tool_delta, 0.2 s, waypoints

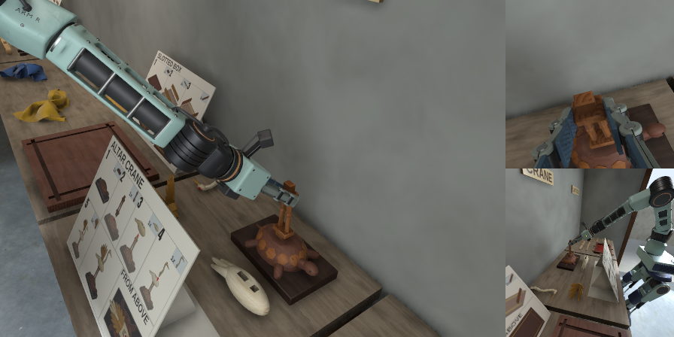R 93 489 658, 63 64 44, 57 0 -82, 37. Base. Camera 691, 3 55 84, 100 -6 0

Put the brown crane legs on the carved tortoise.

R491499507500500500463 B500500500
